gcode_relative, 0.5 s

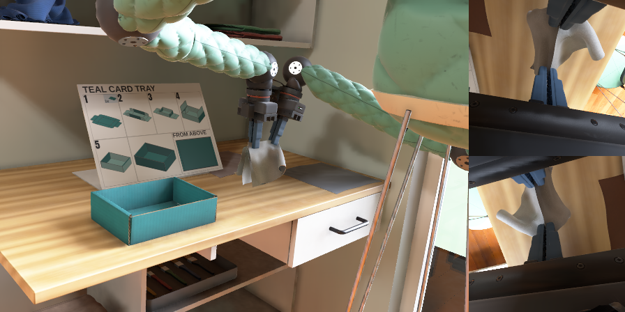R 659 -392 944, 6 33 -94, 98 -17 0, 2. L 671 -317 940, 1 0 -100, -98 18 -1, 4. Base. Camera -83 670 1221, 62 -74 -25, -75 -65 7

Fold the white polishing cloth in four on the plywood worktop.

T1 G91 G1 X-7.8 Y48.3 Z46.2 A0.0 B-0.1 C0.7 S1.6
T2 G91 G1 X-9.3 Y47.7 Z47.1 A-0.2 B-0.1 C0.7 S2.3
